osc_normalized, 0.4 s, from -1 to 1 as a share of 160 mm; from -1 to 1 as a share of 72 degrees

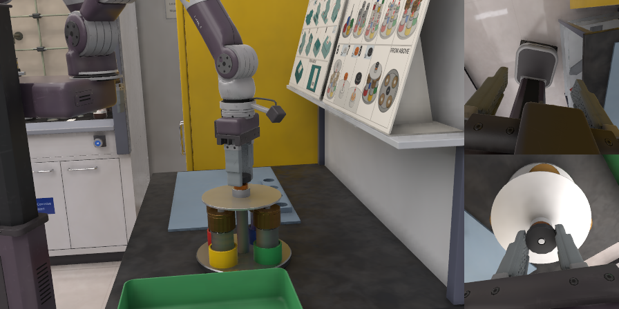R -128 -610 175, 0 1 -100, -98 17 0, 39. L 412 4 232, 0 0 -100, 0 -100 0, 94. Base. Camera -1024 -873 442, 93 29 -23, 29 -96 -4

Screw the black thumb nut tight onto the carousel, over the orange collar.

[0.000, 0.000, 0.000, 0.000, 0.000, 0.000, -0.05, 0.000, 0.000, 0.000, 0.000, 0.000, 0.000, -1.00, 0.000, 0.000, 0.000]
